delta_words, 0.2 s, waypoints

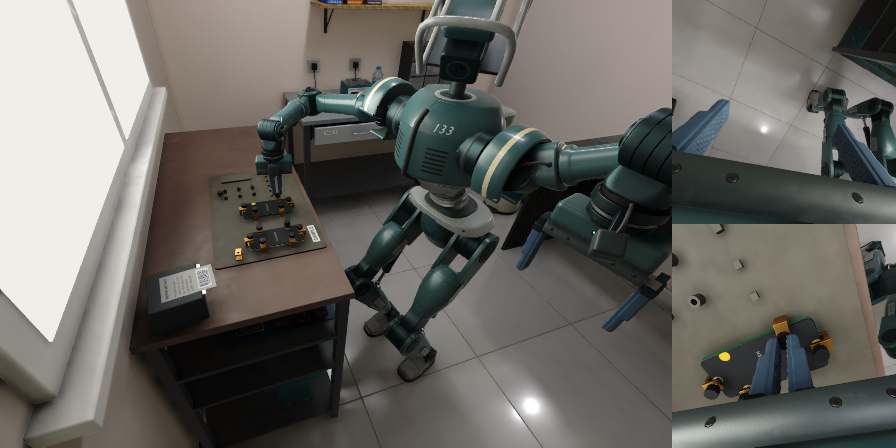R -174 589 909, 2 100 -1, 99 -2 13, 8. L 328 330 288, 0 100 0, -54 0 84, 110. Base. Camera 649, 2 62 78, 100 -4 0

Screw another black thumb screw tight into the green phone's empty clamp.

R right 0 tipaway 0 open 17 L right 0 B500500500
